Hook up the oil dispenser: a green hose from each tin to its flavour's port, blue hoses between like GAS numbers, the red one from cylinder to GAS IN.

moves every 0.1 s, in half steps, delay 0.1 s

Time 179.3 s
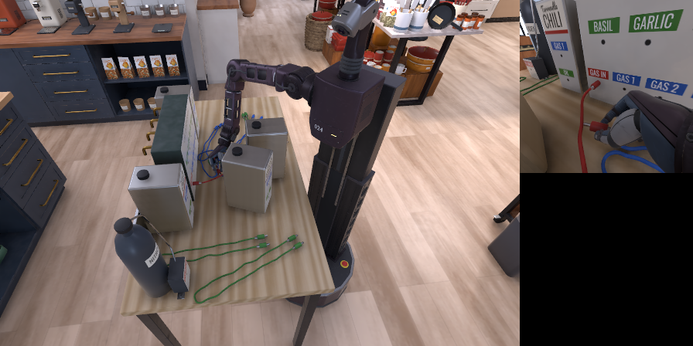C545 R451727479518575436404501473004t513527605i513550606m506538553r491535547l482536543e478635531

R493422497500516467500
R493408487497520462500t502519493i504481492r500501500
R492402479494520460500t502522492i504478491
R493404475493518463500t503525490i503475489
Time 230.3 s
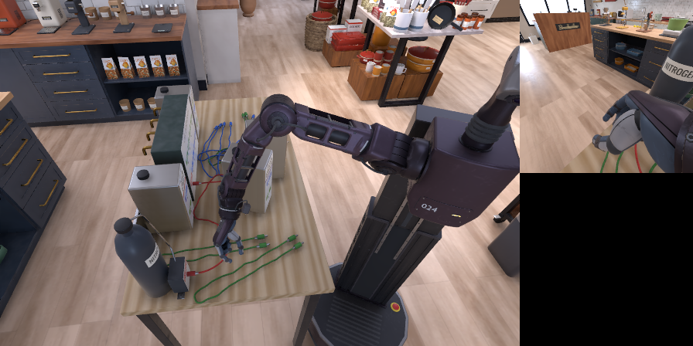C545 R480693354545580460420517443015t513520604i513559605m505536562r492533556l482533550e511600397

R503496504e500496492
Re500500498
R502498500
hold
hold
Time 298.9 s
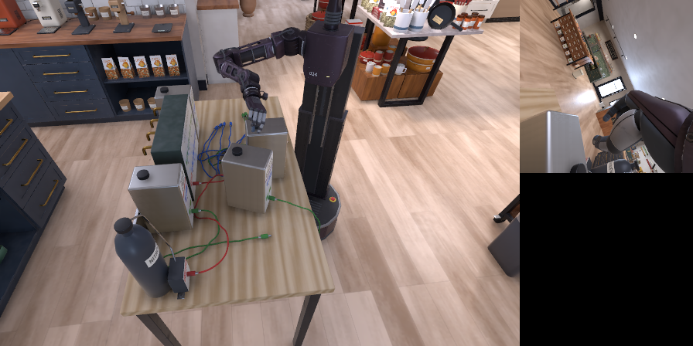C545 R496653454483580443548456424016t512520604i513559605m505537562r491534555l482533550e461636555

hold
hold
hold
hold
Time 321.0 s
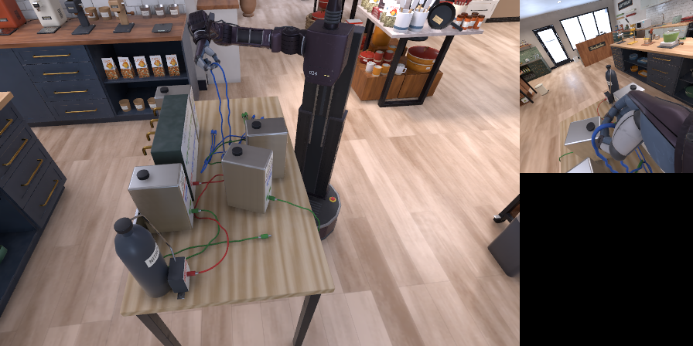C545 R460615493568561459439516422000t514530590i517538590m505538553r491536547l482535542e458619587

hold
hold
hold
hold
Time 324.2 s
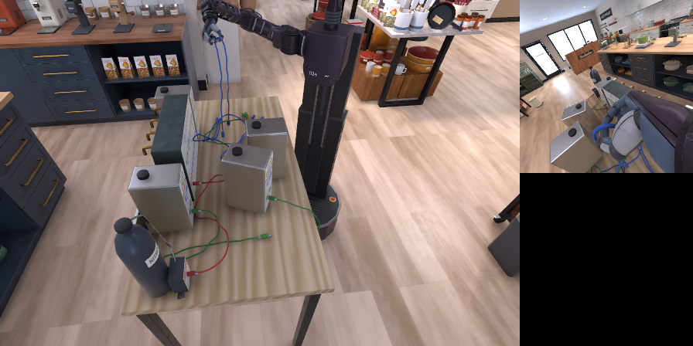C545 R457615553565553446430516431000t514530590i517538590m505538553r491536547l482535542e487620635

hold
hold
hold
hold
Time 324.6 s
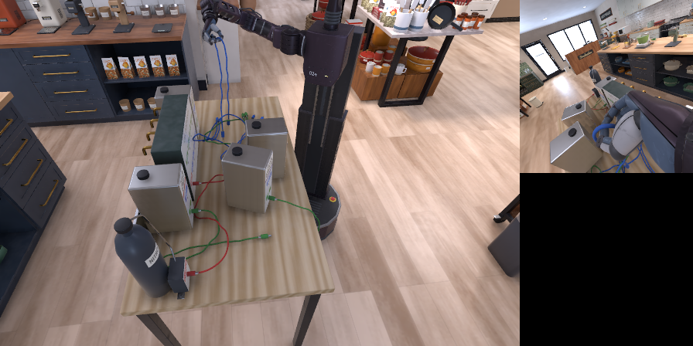C545 R457615553565553446430516431000t514530590i517538590m505538553r491536547l482535542e487620635

R503506493502500502500
R504516487505500503500
R504532479511500506500
R505544473518500509500
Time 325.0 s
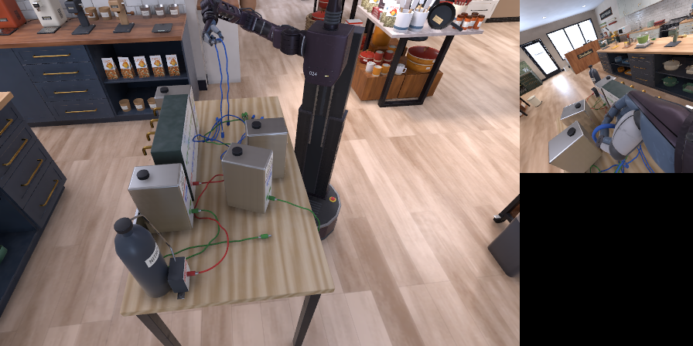C545 R457617553565555447429516431000t514530590i517538590m505538553r491536547l482535542e487620635

R506556466525502514500
R507564464532502518500
R508568468537504521500
R508570476539504521500
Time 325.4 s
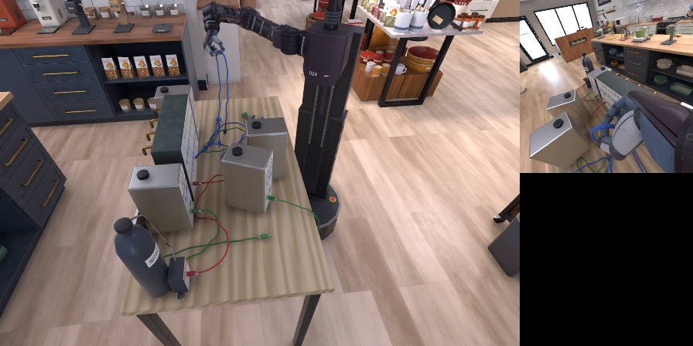C545 R457628547559568457427521435000t514530590i517538590m505538553r491536547l482535542e485616634

R506574489541504521500
R504574499541504521500
R500568512536504518500e492486491
R499562527529504515500e502492500
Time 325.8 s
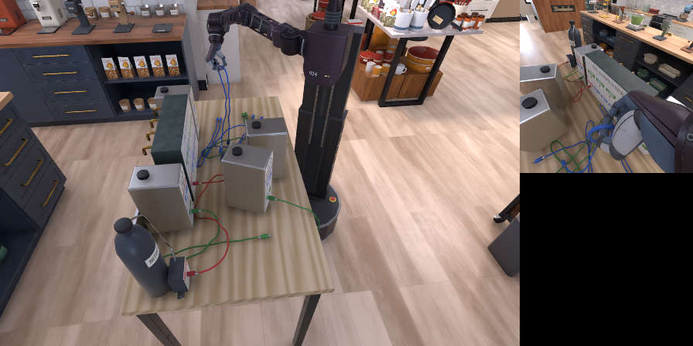C545 R458644545547585477422527443000t514530590i517538590m505538553r491536547l482535542e482611630

R498552543522500510500
R497542558517498505500
R494534566512496500500
R493530571510494498500
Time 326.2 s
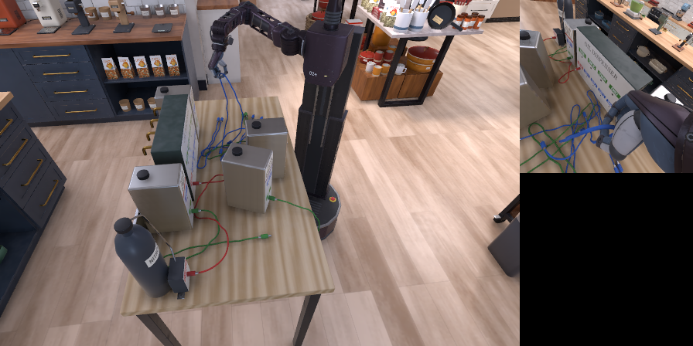C545 R457655554540591491420531449000t514530590i517538590m505538553r491536547l482535542e485609632

R494526573510492498500
R492526573512492498500
R492522573511492496500
R492518575511492496500e528506519
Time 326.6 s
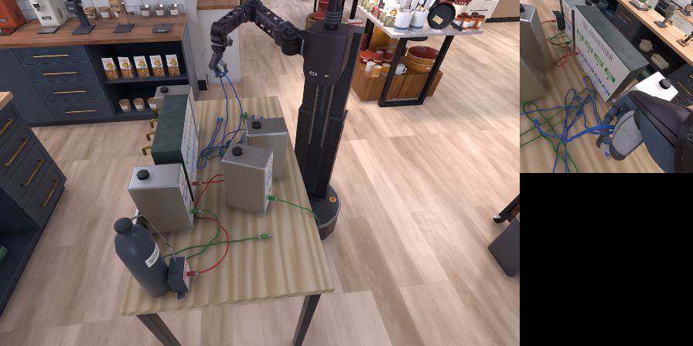C545 R455661569542591500423535447000t514530590i517538590m505538553r491536547l482535542e493607638

R492514575512492498500
R492512575512492498500
R492510575512492498500e522476506
R494510574512492498500e521470504
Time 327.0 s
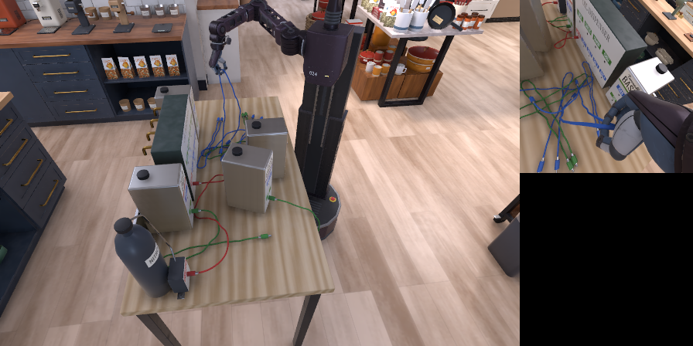C545 R453664586544590509427541446000t514530590i517538590m505538553r491536547l482535542e499608641

R492508577514492499500e519480504
R492508575512492500500e515486503
R492508567510494498500e508480498
R495508558510494498500e504484497
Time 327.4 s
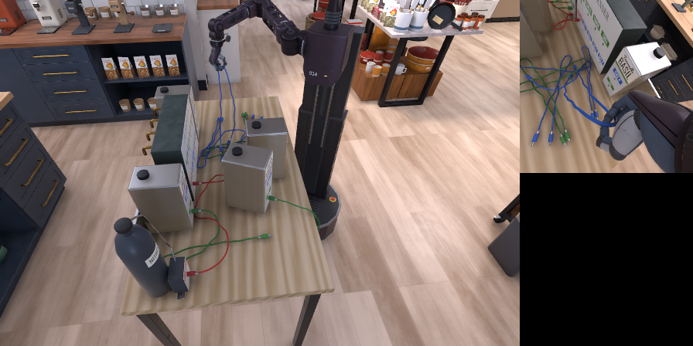C545 R452666602544588518430546445000t515530590i517539590m505538553r491536547l482535542e503603642

R495506540508496500500e502496500
R497502525e500502500
R500500510502498500500
hold
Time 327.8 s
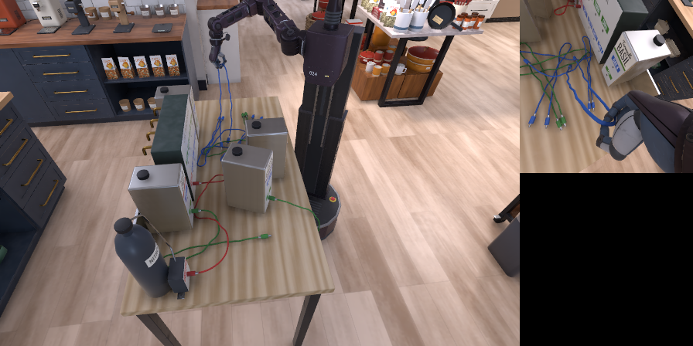C545 R450668612544587524432549445000t515530590i517539590m505538553r491536547l482535542e504601642

hold
hold
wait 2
R499498494
hold
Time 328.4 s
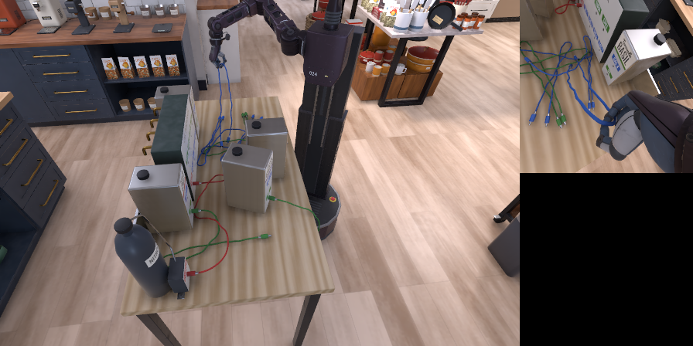C545 R450668612544586524433550445000t515530590i517539590m505538553r491536547l482535542e504601642

hold
hold
R505500505502502500500
R507500517506506499500
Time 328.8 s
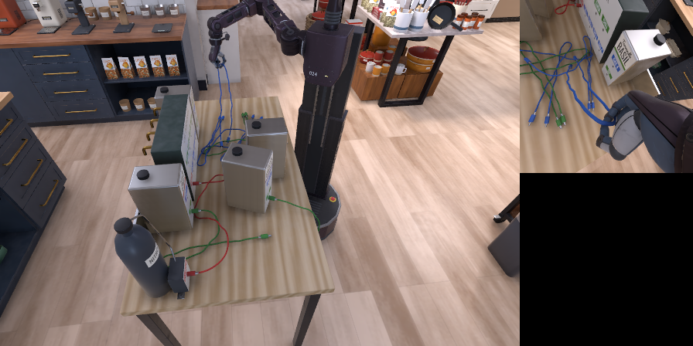C545 R450668612544586524433550445000t515530590i517539590m505538553r491536547l482535542e504601642

R513502534509510494500
R518504550513516491500e507474495
R523506565518522488500e504462489
R524506575522526486500e499464486
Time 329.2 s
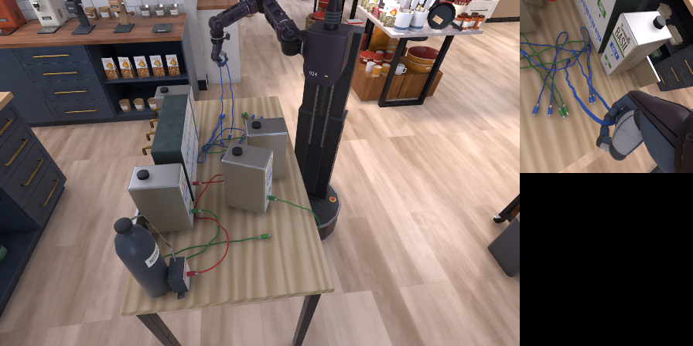C545 R453668620550582526431556455000t515530590i517539590m505538553r491536547l482535542e505599642

R525506577521528484500e490466481
R523510577523528483500e484472481
R522518573520526486500e483488487
R519530566516520489500e483510495
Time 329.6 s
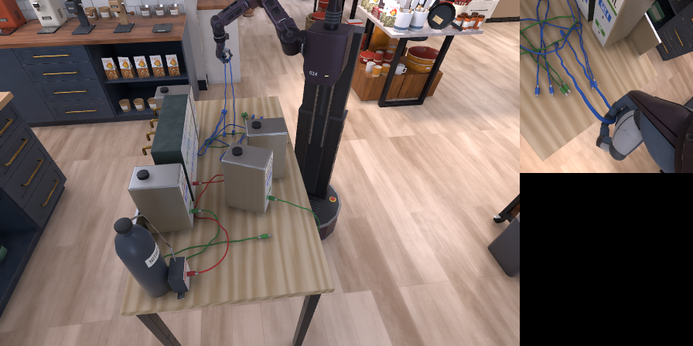C545 R458670637564572526431569478000t515530590i517539590m505538553r491536547l482535542e505591639

R517544556511514494500
R513556546506510499500
R509568539501506504500
R507572535499502506500
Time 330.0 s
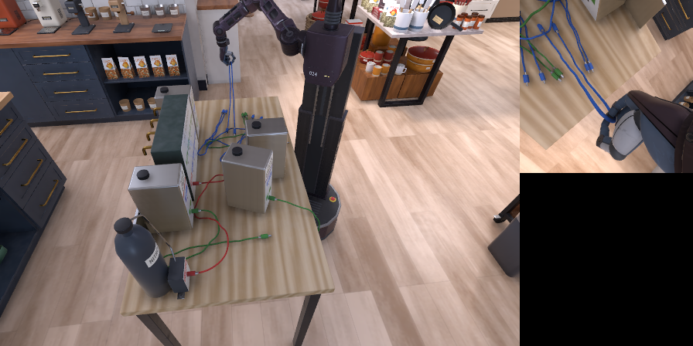C545 R461680648570568524433573489000t515530590i517539590m505538553r491536547l482535542e502595639

R506576533498502509500
R508576533496502509500
R508576533496502511500
R508576531498502511500
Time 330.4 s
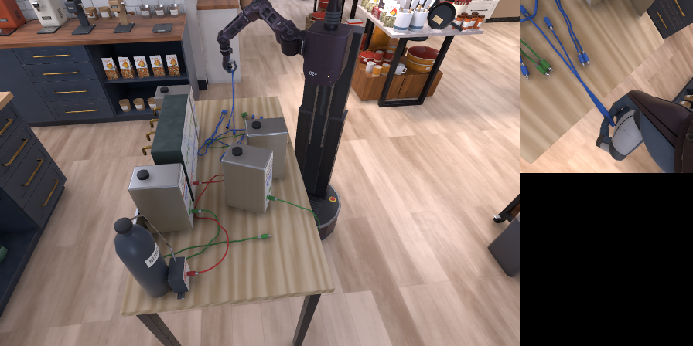C545 R462696656566572520429569488000t515530590i517539590m505538553r491536547l482535542e502606642

R508576531498502511500
R506576529498502509500
R505574527498502509500
R506572523498502511500
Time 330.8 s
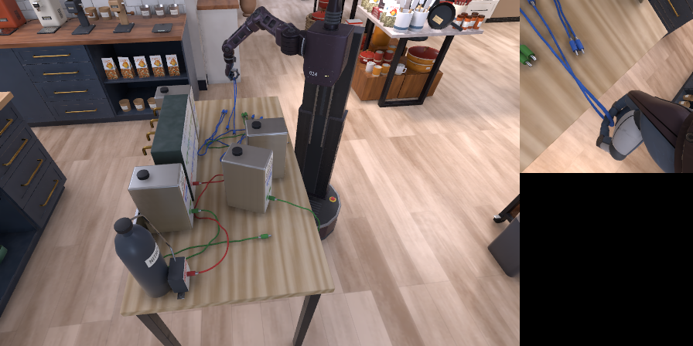C545 R463712663562576517424564488000t515530590i517539590m505538553r491536547l482535542e503619645

R508566521498502509500
R507560517498500509500
R505558513500500508500
R504554511500502508500
